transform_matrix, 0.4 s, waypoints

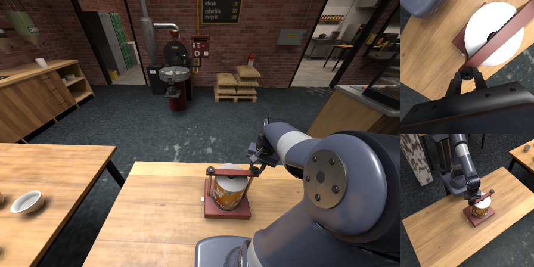R 381 -77 319, 0 1 -100, 49 87 1, 29. Base. Camera 26 156 815, 77 2 -64, 3 -100 0
matrix: -0.874 0.485 0.000 0.381 0.485 0.874 0.006 -0.077 0.003 0.005 -1.000 0.319; gripper: 0.029
base: 0.000 0.000 0.000

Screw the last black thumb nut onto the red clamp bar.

matrix: -0.749 0.663 -0.002 0.380 0.663 0.749 0.004 -0.077 0.004 0.002 -1.000 0.312; gripper: 0.001
